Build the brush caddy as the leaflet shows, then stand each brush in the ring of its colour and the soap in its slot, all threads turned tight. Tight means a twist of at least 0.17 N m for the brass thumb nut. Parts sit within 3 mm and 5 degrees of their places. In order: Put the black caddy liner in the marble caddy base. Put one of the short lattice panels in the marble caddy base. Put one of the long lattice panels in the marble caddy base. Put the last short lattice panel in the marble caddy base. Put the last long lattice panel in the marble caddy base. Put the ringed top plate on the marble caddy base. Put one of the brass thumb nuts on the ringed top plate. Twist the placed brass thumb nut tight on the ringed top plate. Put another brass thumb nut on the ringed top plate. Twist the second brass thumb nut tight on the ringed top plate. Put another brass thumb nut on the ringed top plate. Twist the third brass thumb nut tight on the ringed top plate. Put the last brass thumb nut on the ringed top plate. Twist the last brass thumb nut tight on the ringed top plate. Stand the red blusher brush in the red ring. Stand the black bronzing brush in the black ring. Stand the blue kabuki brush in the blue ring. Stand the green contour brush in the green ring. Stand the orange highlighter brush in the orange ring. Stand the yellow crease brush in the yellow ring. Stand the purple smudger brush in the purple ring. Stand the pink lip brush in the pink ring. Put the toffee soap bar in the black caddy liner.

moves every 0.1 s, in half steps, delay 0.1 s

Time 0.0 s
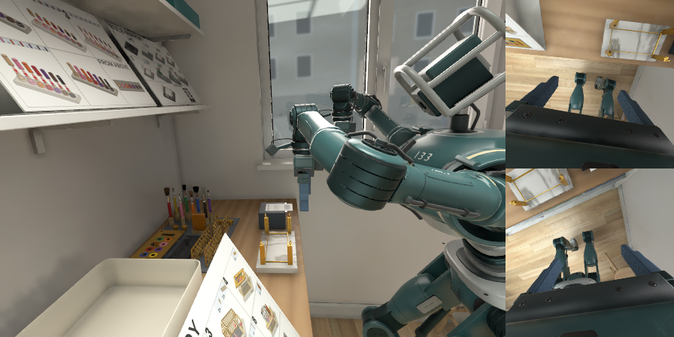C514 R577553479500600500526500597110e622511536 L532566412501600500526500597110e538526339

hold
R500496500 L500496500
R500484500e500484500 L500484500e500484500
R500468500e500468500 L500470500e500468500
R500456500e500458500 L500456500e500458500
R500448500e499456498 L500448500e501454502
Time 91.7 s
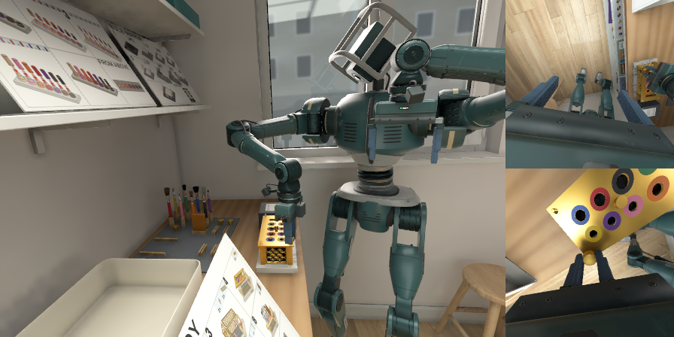C514 R522603430500600500566500575023e486527491 L582538394500600501417500555110e654498377

R498500502502608500500
R498498502502610500500e500502500
R498498502500610500500
R500498502500608500500
R500498502502608500500
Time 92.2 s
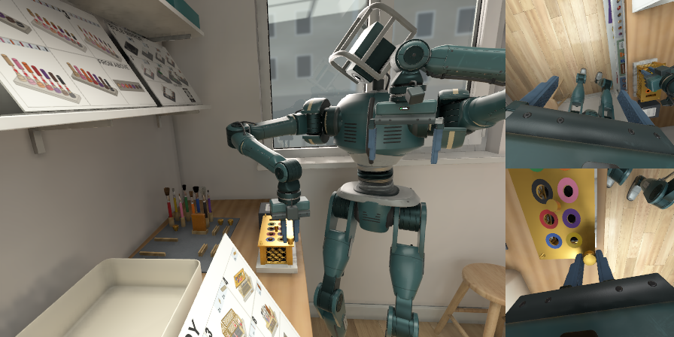C514 R522603430500600500599500486023e486529492 L582538394500600501416500555110e654498377

R500498502502608498500
R500498502500608500500
R500498502500606500500e500502502
R500498502500606500500
R502498502500608500500
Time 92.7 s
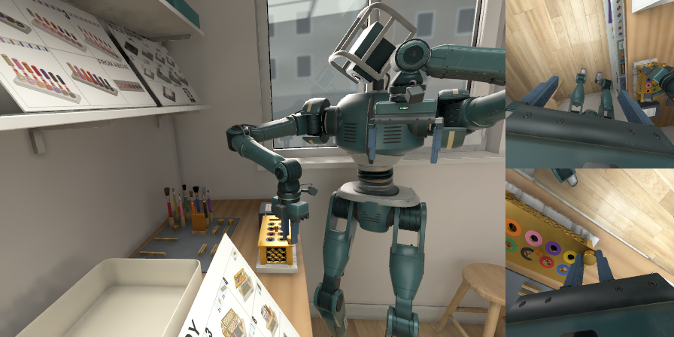C514 R521603430500600500534500406023e486531493 L582538394500600501417500555110e654498377

R502498502500608500500
R502498500500608498500
R502498500500608498500e500504502
R502498500500600500500
R502498500500562500500
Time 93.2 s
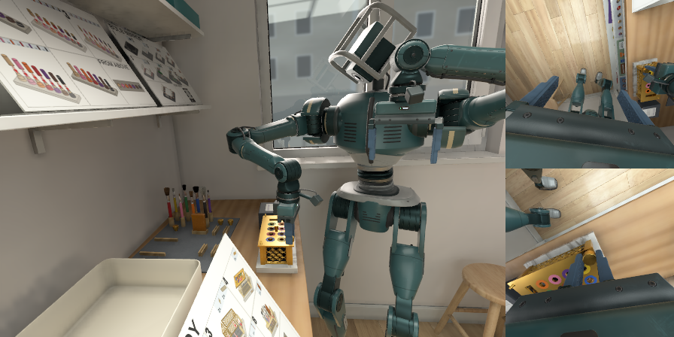C514 R521603430500600500449500414023e486533493 L582538394500600501417500555110e654498377

R502498500500522500500
R502498500500504500500
hold
R502498500500500500510
R502498500500498500500
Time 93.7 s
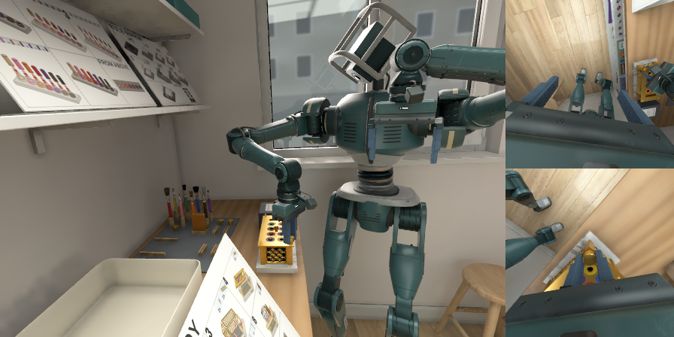C514 R521603430500600500434500425025e486533493 L582538394500600501417500555110e654498377

R500500500500488500500
R498502500500452500500
R498502500500412500500
R498500500500392500500
R500500500500390500500e500484494
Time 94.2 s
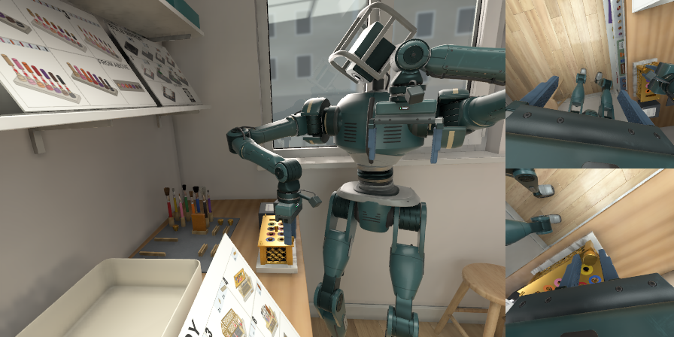C514 R521603430500600500483500402033e486533493 L582538394500600501417500555110e654498377

R500500500500390500500
R500500500500390500500
R500500502500388500500
R500500500500388500500
R500500500500390500500
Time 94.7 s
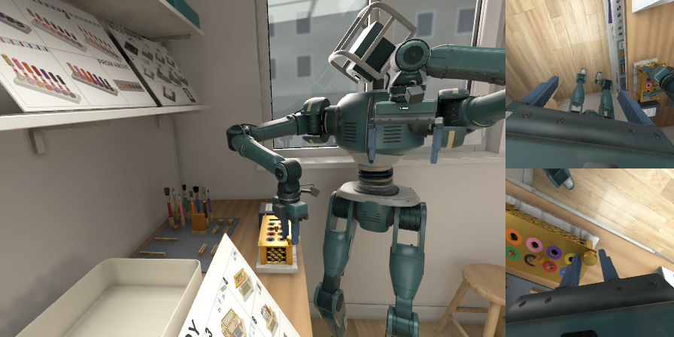C514 R522603430500600500575500433033e486530492 L582538394500600501417500555110e654498377

R500500500500388500500e500490496
R498500500500388500500
R500500500500388500500
R500500500500388500500e500486496
R500500500500388500500
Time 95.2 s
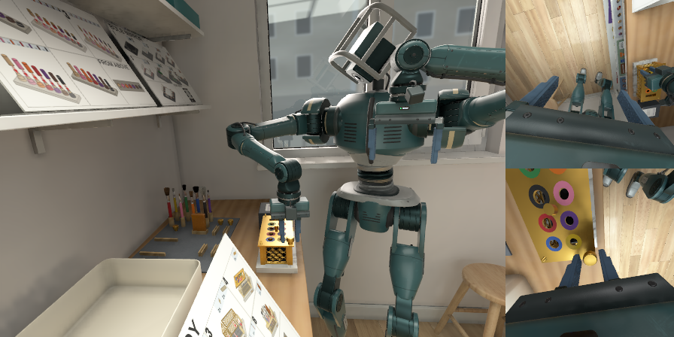C514 R522603430500600500598500519033e486527491 L582538394500600501417500555110e654498377

R498498500500390498500
R500500500500388498500
R498500500500388500500
R500500500500388500500e500492498
R500500500500388500500
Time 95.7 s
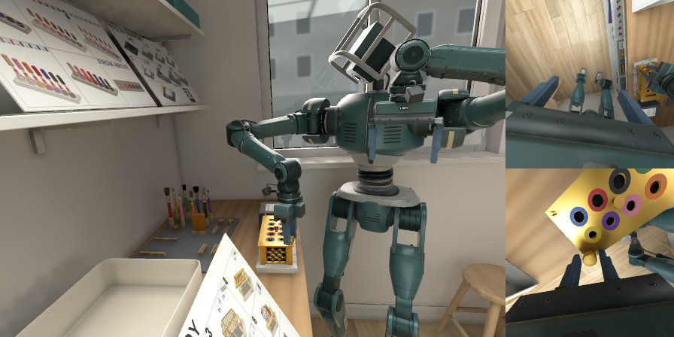C514 R521603430500600500535500593033e486526491 L582538394500600501417500555110e654498377

R500500500500388500500
R500500500500390500500e500490498
R500500500500388500500
R500500500500388500500
R500500500500390500500
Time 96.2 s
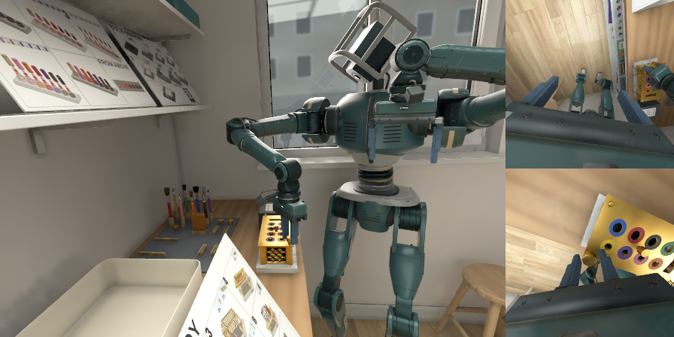C514 R522603430500600500438500579033e486524490 L582538394500600501417500555110e654498377

R500500500500388500500e500490498
R500500500500390500500
R500498500500390500500
R500500500500396500467
R498500500500436500500
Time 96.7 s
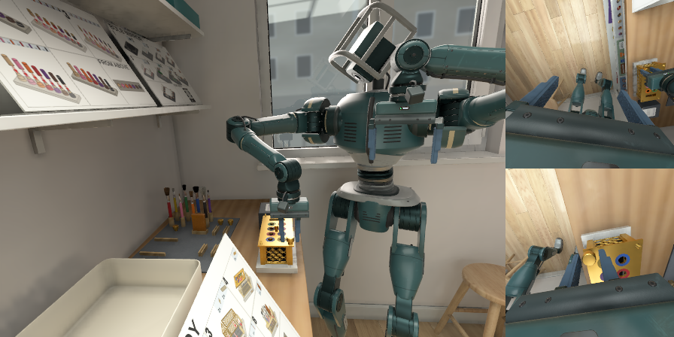C514 R522603430500600500402500481029e486522490 L582538394500600501417500555110e654498377

R498500500500484500500
R498500500500544500500
R498500500500588500500e500500500
R498500500500608500500
R498500500502610500500
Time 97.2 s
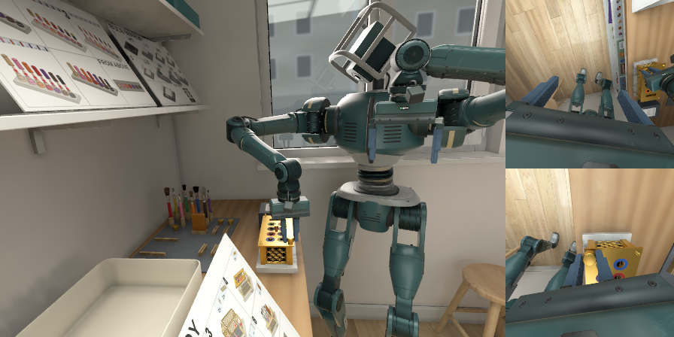C514 R522603430500600500401500512023e486523490 L582538394500600501417500555110e654498377

R498500500502612500500
R496500500500612500500
R496500500500610502500e498502504
R496500500500610502500
R496500500500612502500
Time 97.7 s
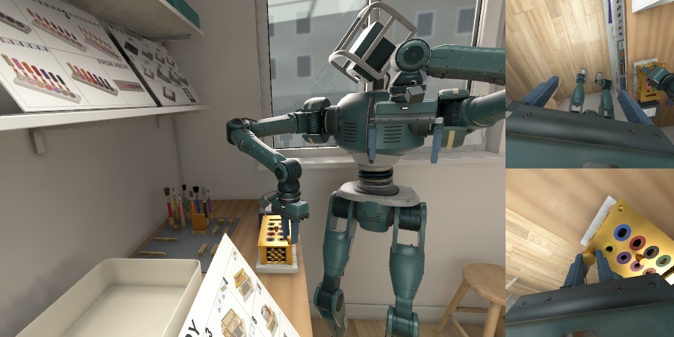C514 R522603430500600500456500590023e486525491 L583538394500600501416500555110e654498377

R496500500500612500500
R496500500500612500500e500504502
R496500500502610502500
R496500500502610502500
R498500502502610500500
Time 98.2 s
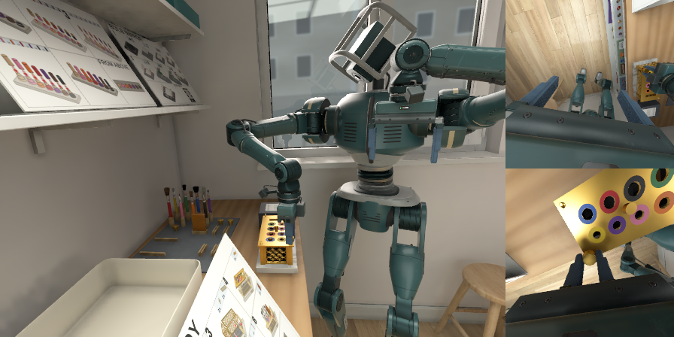C514 R522603430500600500561500580023e486526491 L582538394500600501417500555110e654498377

R498500502500612500500e500504502
R498500502500612500500
R498500502502612500500
R498500502502610500500
R498500502500610500500
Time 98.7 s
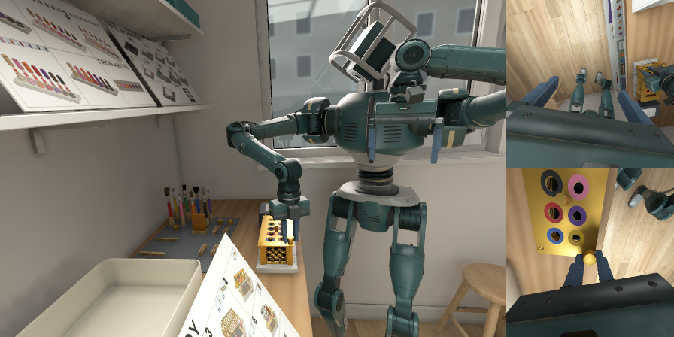C514 R522603430500600500600500501023e486529492 L582538394500600501417500555110e654498377

R500500502500610500500e500506502
R500500502500612500500
R500500500500612498500
R500500500500612498500e500504502
R500500500502610500500
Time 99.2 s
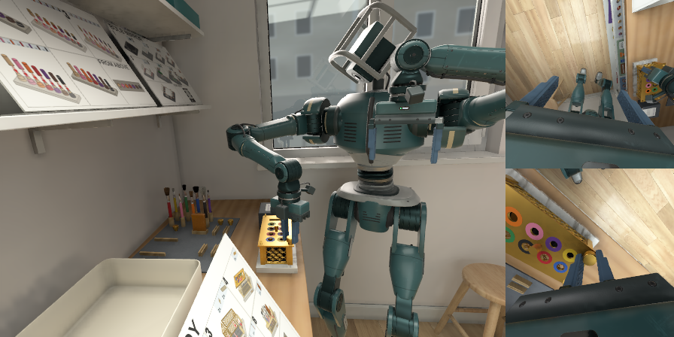C514 R522603430500600500555500417024e486530493 L582538394500600501417500555110e654498377

R500500500502590500500
R500500500500568500500
R500500500500548500500
R500500500500534500500
R500500500500520500500
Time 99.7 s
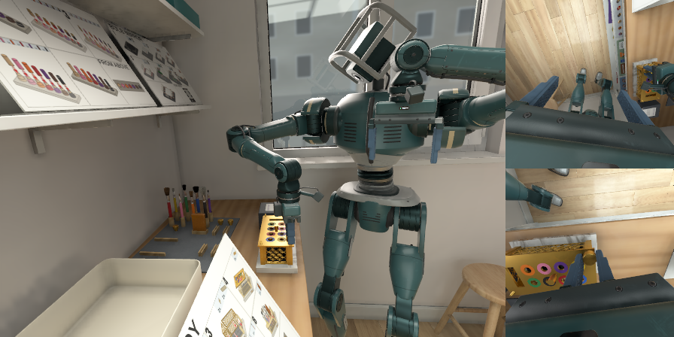C514 R522603430500600500494500400023e486532493 L582538394500600501417500555110e654498377

hold
hold
R500500500500502500510
hold
hold
